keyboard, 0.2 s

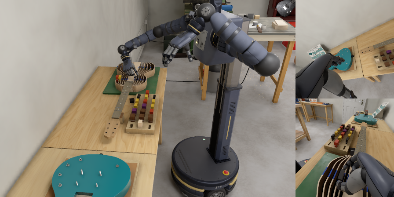R -108 790 1629, 51 86 -6, -12 0 -99, 24, tips 17 19 124, 15 72 125, 7 44 65, -10 42 57, -22 42 52. L 117 414 987, 0 100 0, 97 0 23, 96, tips 15 12 123, 21 -106 124, 4 -106 125, -13 -107 122, -28 -104 102. Base. Camera 877, -2 52 85, 100 3 0

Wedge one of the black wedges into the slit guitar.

R> r3 i1 j8 z4 thumb -1 0 0 middle 0 0 3 ring 0 0 1 little 0 -1 1
